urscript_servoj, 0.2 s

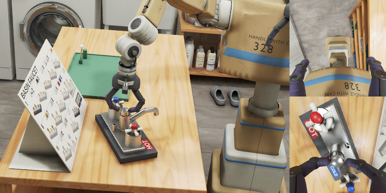R joints -47 144 3 77 -36 43 -147, 425 -527 969, 1 0 -100, 8 -100 0, 30, tips 0 -24 130, 0 23 131. L joints 166 -12 -124 82 -29 78 -61, 284 -8 1226, 0 0 -100, 0 -100 0, 126, tips 0 75 146, 0 -74 147. Torso joints 505. Base. Camera 1813 -330 1810, -87 -8 -48, -14 99 8
servoj([-0.8185, 2.5133, 0.0448, 1.3479, -0.6214, 0.7505, -2.5707]) # right
rq_move(194) # right
set_thumb([0.000, -0.024, 0.130]) # right
set_index([0.000, 0.023, 0.131]) # right
servoj([2.9041, -0.2121, -2.1594, 1.4356, -0.5043, 1.3633, -1.0715]) # left
rq_move(0) # left
set_thumb([0.000, 0.075, 0.146]) # left
set_index([0.000, -0.074, 0.147]) # left
set_torso([0.505])
set_base([0.000, 0.000, 0.0000])

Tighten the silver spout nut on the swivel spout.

servoj([-0.8236, 2.5096, 0.0527, 1.3407, -0.6312, 0.7520, -2.5394]) # right
rq_move(206) # right
set_thumb([0.000, -0.023, 0.130]) # right
set_index([0.000, 0.018, 0.131]) # right
servoj([2.9036, -0.2135, -2.1596, 1.4337, -0.5041, 1.3640, -1.0715]) # left
set_base([0.000, 0.000, -0.0001])
